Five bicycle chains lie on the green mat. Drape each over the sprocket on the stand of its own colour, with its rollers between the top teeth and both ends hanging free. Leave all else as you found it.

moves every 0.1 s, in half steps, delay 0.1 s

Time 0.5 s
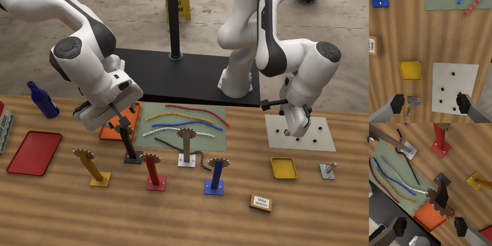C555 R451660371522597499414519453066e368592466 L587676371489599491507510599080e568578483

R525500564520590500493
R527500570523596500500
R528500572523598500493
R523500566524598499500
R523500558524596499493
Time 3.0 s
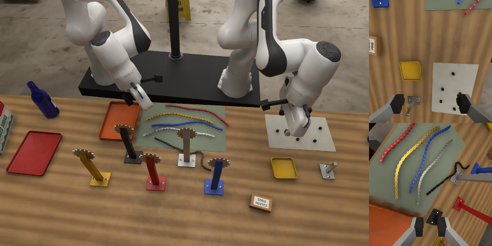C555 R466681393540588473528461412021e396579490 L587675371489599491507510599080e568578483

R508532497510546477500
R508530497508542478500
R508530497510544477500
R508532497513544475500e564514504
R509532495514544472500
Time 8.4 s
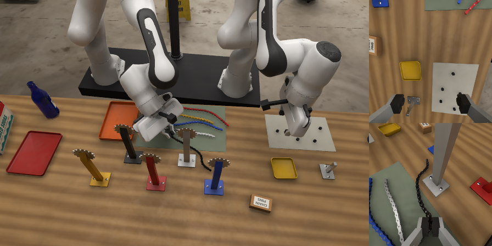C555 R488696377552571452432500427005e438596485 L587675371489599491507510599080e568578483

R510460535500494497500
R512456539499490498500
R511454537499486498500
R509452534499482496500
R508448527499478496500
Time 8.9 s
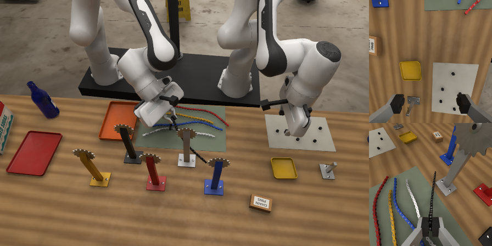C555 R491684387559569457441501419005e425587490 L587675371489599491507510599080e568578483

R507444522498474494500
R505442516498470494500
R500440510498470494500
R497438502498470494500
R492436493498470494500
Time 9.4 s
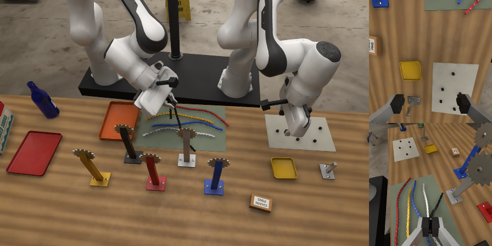C555 R492668390572565474465501406004e408581490 L587675371489599491507510599080e568578483

R483436488498472494500
R475438481499476496500
R466438476499480498500
R461440469498484501500
R452444461500488503500
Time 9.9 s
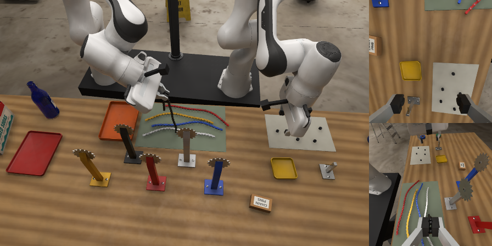C555 R484651385577563489486500401004e396580489 L587675371489599491507510599080e568578483

R450450455501492504500
R449454451501494504500
R452458451501496507500
R456466450499500508500
R463472453499500508500
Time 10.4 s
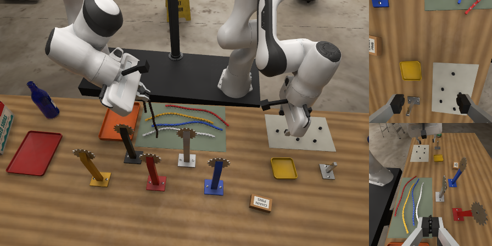C555 R471639372574567493491500400004e398580487 L587675371489599491507510599080e568578483

R473480458501500507500e535508483
R480486465502500506500
R485492474501500504500
R490494480
R495498486498502501500
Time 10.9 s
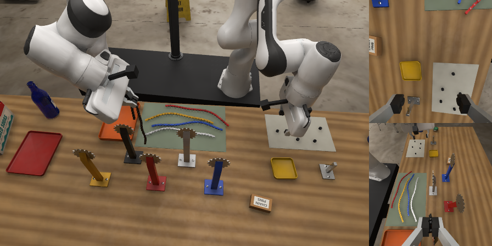C555 R465635363570571494491500400004e406582483 L587675371489599491507510599080e568578483

R498500491
hold
R502500499
hold
R500500500501500502500
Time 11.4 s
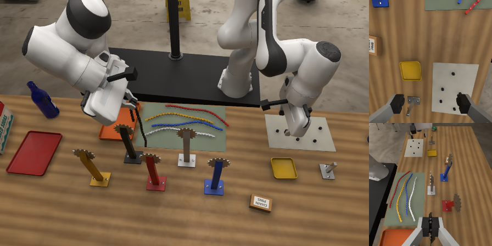C555 R465635362570571493491500400004e407583482 L587675371489599491507510599080e568578483

hold
hold
hold
hold
hold
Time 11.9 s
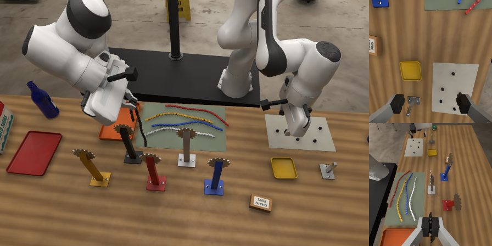C555 R465635362569572494491500400004e407583482 L587675371489599491507510599080e568578483

R497500500
hold
R494500499
R493500501
R488500501
R488500501
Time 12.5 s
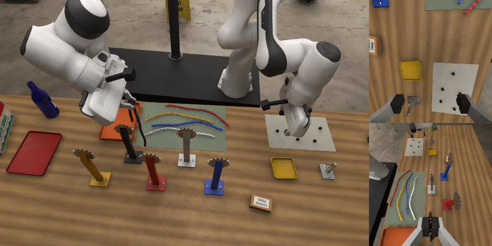C555 R463636362569572494491500400004e406583482 L587675371489599491507510599080e568578483

R486500501
R484500502500498500500
R483500501
R483500501
R483500501
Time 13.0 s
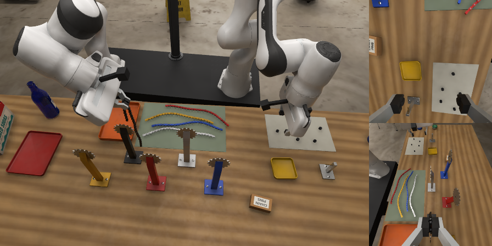C555 R459636362569572494491500400004e404582483 L587676371489599491507510599080e568578483

R481500502
R481502502
R480502503
R476502501
R471506502499500498500
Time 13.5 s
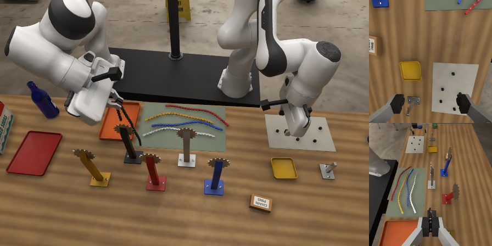C555 R454636363569572494491500400004e401581483 L587675371489599491507510599080e568578483

R460514503499500496500
R448520505501500494500
R442530504501502492500
R445540505500500490500
R450552504500500490500
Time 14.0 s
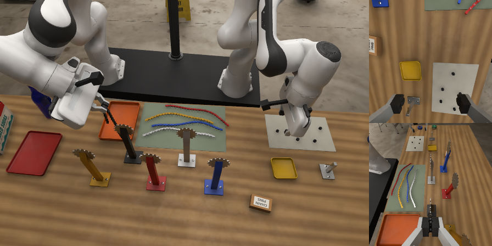C555 R440643364574567493491500400004e396581484 L587675371489599491507510599080e568578483

R460558503500500490500
R470562503499500488500e517506482
R478560502500502490500e521510478
R487548500499502493500
R496530501
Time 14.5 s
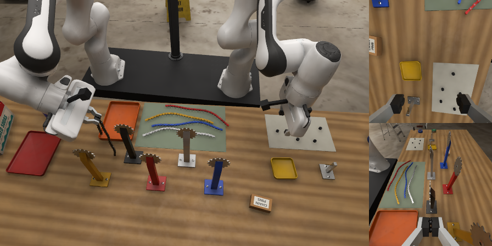C555 R433658365580560493491500400004e402583479 L587676371489599491507510599080e568578483

R497514500500500500500
hold
hold
hold
hold
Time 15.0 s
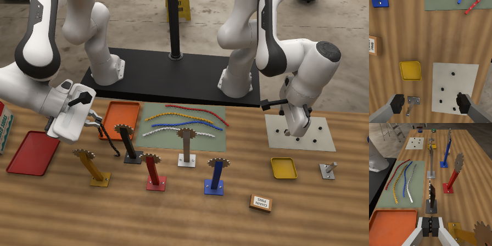C555 R432660365580560492491500400004e403583479 L587675371489599491507510599080e568578483

hold
hold
hold
hold
R500500503
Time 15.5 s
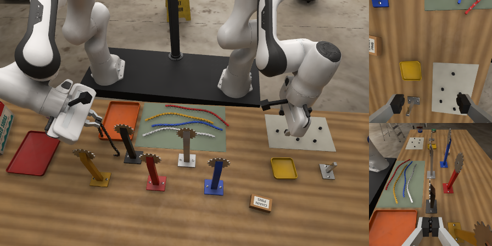C555 R432660365580560493491500400004e403583479 L587675371489599491507510599080e568578483

R499498506
R499494506
R499490506
R500484510501498502500
R501478512500500503500
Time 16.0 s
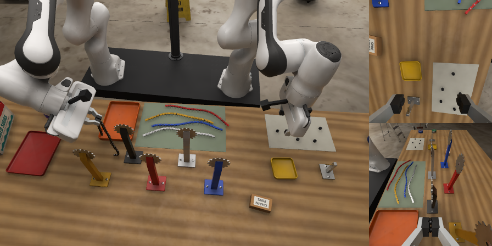C555 R432658367580560493491500400004e400582481 L587675371489599491507510599080e568578483

R505472514501500504500
R511468514501500504500
R517460512501500507500
R521456511499500508500
R531452507499498508500
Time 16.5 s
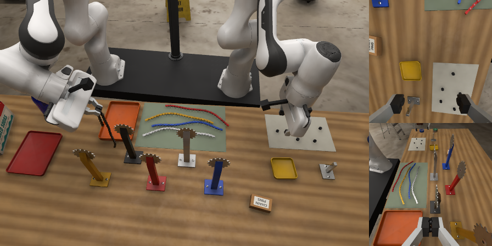C555 R436648370576564493491500400004e387580488 L587675371489599491507510599080e568578483

R538454503501498507500
R548458500502500509500
R553462497501500507500
R556470494499500506500
R557476491499500506500
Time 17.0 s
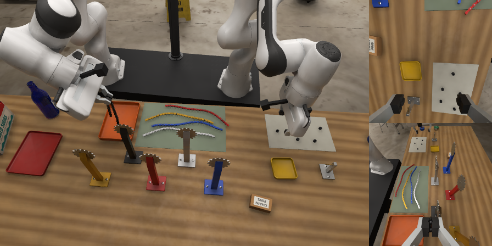C555 R449638370572570494491500400004e388580488 L587675371489599491507510599080e568578483

R555482490501500504500
R551490488
R545496486498500501500
R536498485498500501500
R528500484
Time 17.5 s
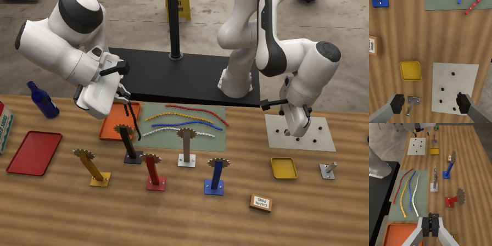C555 R462635366569572494491500400004e400581485 L587675371489599491507510599080e568578483

R521502484e527508486
R512502486
R507502489
R504504492
R501500492
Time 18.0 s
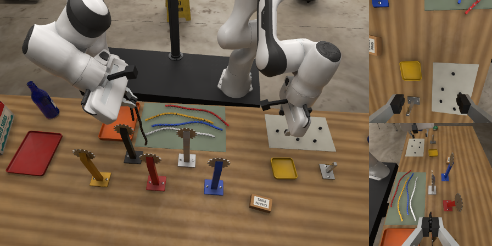C555 R465635363569572494491500400004e406582482 L587675371489599491507510599080e568578483

hold
R502500499
hold
hold
hold
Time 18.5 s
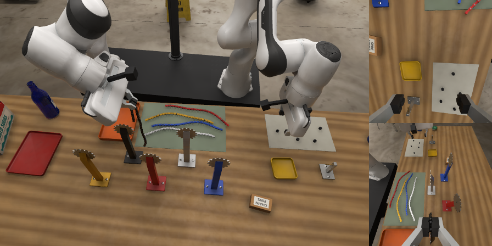C555 R465636362570572494491500400004e407583482 L587675371489599491507510599080e568578483

hold
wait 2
R497500500
hold
R494500499
R492500499
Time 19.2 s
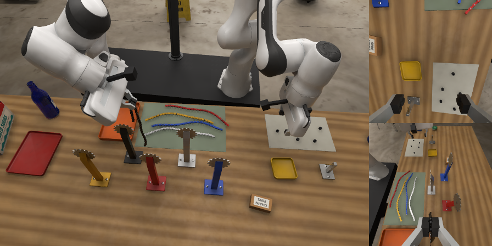C555 R465636362570572494491500400004e406583482 L587675371489599491507510599080e568578483

R490500500
R487500500
R486500501
R483500501
R483500501
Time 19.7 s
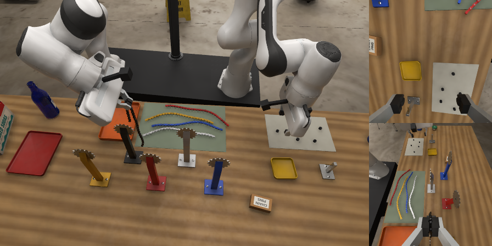C555 R461636362570572494491500400004e405582482 L587675371489599491507510599080e568578483

R484500502
R484500502
R481500502
R480502500501500502500
R479502499
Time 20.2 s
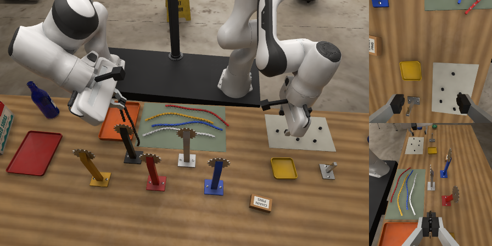C555 R456636363569572494491500400004e402582483 L587675371489599491507510599080e568578483

R476504501500500500500
R470506503500500497500
R460512503499500496500
R450520504501500494500
R444532506501500492500
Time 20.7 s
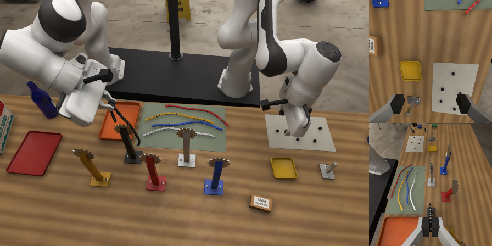C555 R446639363571570494491500400004e398581484 L587675371489599491507510599080e568578483

R444542506500500490500
R451550505500500490500
R458556505500502490500
R470562503500502490500e513506485
R478562502500500490500e520510477
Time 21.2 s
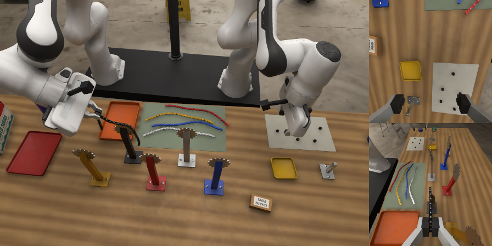C555 R434653365578562493491500400004e399582482 L587675371489599491507510599080e568578483

R487548500499500493500e522510480
R496530501499500496500
R497512500
R500506500
hold
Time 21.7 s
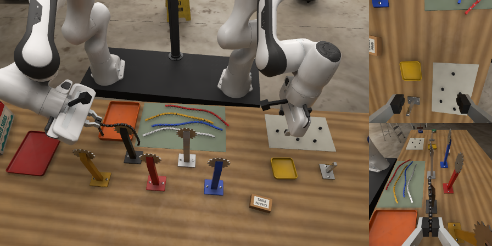C555 R432660365580559493491500400004e402583478 L587675371489599491507510599080e568578483

hold
hold
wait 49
R500500500500500500516
hold
hold
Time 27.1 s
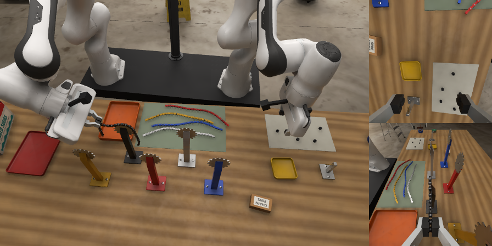C555 R432660365580559493491500400004e402583478 L587675371489599491507510599080e568578483

hold
hold
hold
hold
hold
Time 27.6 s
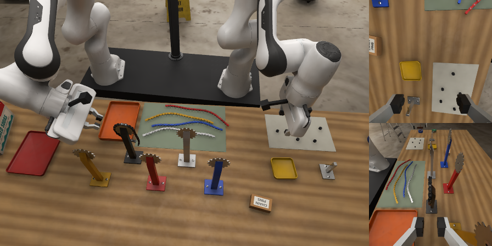C555 R432660365580559493491500400020e402583478 L587675371489599491507510599080e568578483

hold
hold
hold
hold
hold
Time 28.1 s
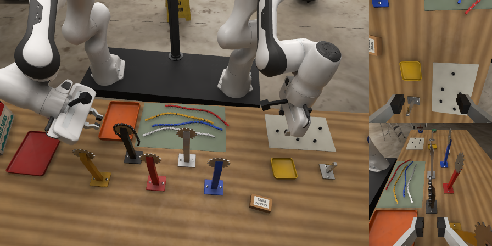C555 R432660365580559493491500400020e402583478 L587675371489599491507510599080e568578483

hold
hold
hold
hold
hold
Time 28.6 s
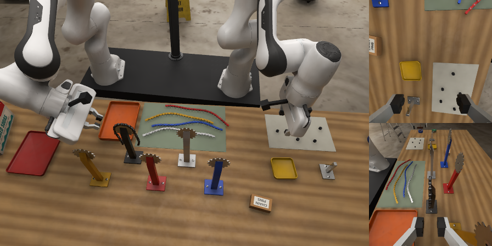C555 R432660365580559493491500400020e402583478 L587675371489599491507510599080e568578483

hold
hold
R500500503
R503500510
R506498521500498500500
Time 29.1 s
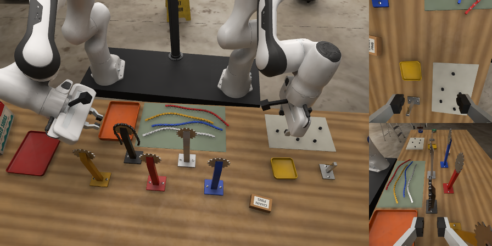C555 R432660365580559493491500400020e401583479 L587675371489599491507510599080e568578483

R513498543500494503500
R516496563499492506500
R521496580499492506500e394486559
R525498587499492506500e397496560
R529510584501490507500
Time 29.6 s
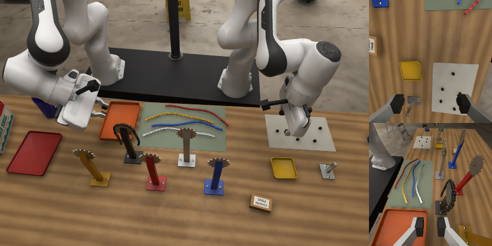C555 R437660381579561497497499400020e380580492 L587675371489599491507510599080e568578483

R528524572501490507500
R530548555501490507500
R530566542499490506500
R532582531501490504500
R531588527502490506500e568496467
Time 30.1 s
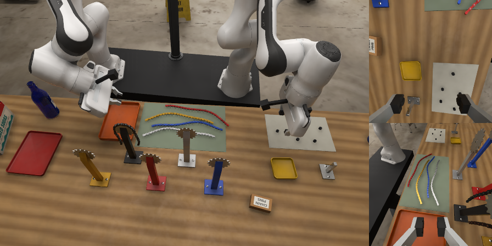C555 R445672397575566504506499400020e378580493 L587675371489599491507510599080e568578483

R531588527501490507500e584498468
R531586527499490506500
R527578525499492506500
R523566520501494504500
R517548515500494503500
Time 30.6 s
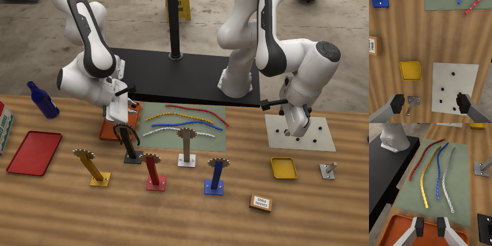C555 R453694404571570511515500401020e401581485 L587676371489599491507510599080e568578483

R509530508
hold
hold
R500500500
hold
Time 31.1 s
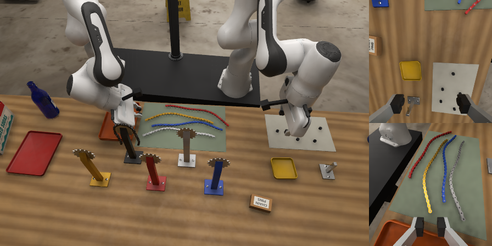C555 R455700406570570512517500401020e405582484 L587675371489599491507510599080e568578483

R503502500
R512504503
R526508510
R549516520
R568524528
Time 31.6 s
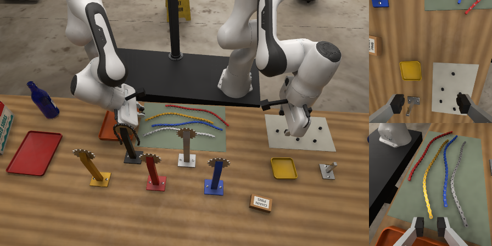C555 R461702408570570512517500401020e409583485 L587675371489599491507510599080e568578483

R575528531e546512500
R565530525e543514500
R546530517500500500500
R527530509
R510522503
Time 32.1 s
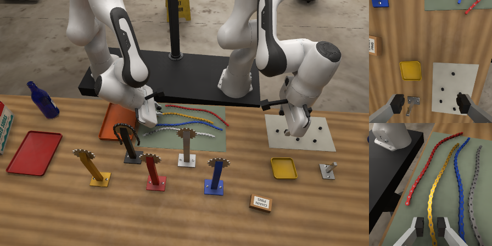C555 R476710414569571512517500402020e421587484 L587675371489599491507510599080e568578483

R503516500
R500508500
R500506500
R500504500
hold
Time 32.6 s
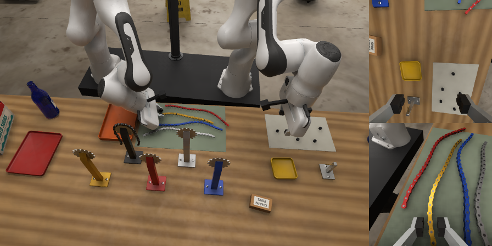C555 R476713414570571512517500401020e424588484 L587675371489599491507510599080e568578483

hold
R500500500500500500493
hold
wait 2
R499500498500500500494
hold
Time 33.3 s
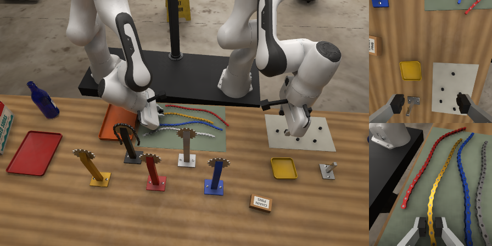C555 R476713414570571512517500402007e424588484 L587675371489599491507510599080e568578483

R500500500500500500497
hold
hold
hold
R500496500
R500492500
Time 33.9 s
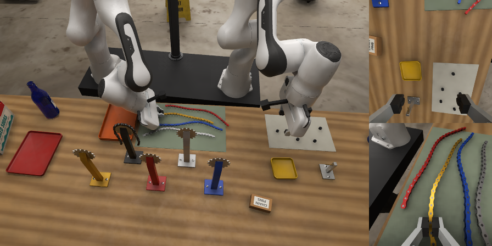C555 R476713414570571512517500402004e424588484 L587675371489599491507510599080e568578483

R500486500
R500480500499502498500
R502470499500504497500
R503458500500504497500
R503444500500506497500
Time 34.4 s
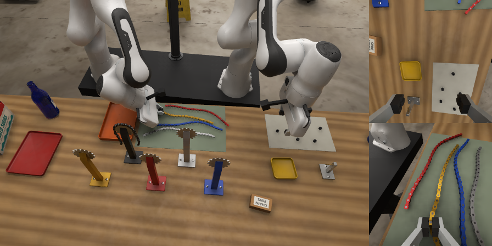C555 R476707414571570511515500401004e417585486 L587675371489599491507510599080e568578483

R504430499501508494500
R504418499501510494500
R504410499501510494500
R502404496501512492500e399488520
R499402493501512492500e407496524
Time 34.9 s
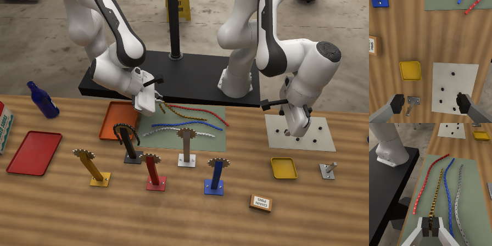C555 R477685414575566504506500400004e392579491 L587675371489599491507510599080e568578483

R494404489499512493500e416500525
R485408484499512493500e424504526
R476416478499510493500e437506526
R467424470501508494500e448508525
R453436463501506494500e462506522
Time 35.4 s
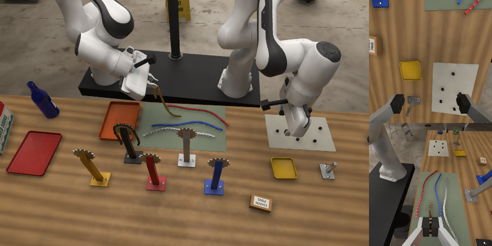C555 R473661409579561496495500400003e372580498 L587675371489599491507510599080e568578483

R444444457499504496500
R434450450
R427454445502502499500
R423462440502502499500
R424466438e508498497
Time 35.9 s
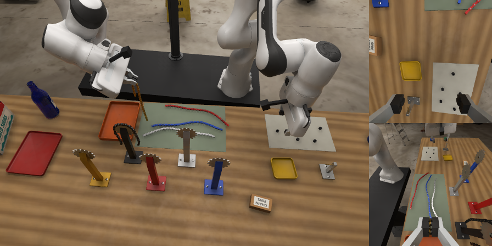C555 R456646396581558493492500400003e366582501 L587675371489599491507510599080e568578483

R426470434500500503500e520494487
R432472429e529494475
R441476424501500504500e543492464
R451480421499502506500e561492455
R466484417501502507500
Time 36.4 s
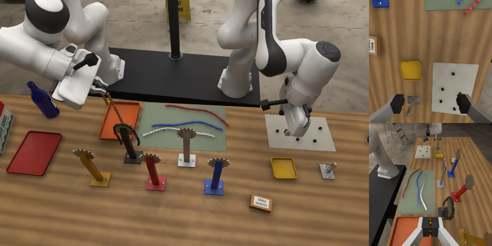C555 R437639377579561494492501400003e377580493 L587675371489599490507510599080e568578483

R477488414501500507500
R491488413499500508500
R502490418499500508500e622532426
R510498424500500510500
R510504429501502507500
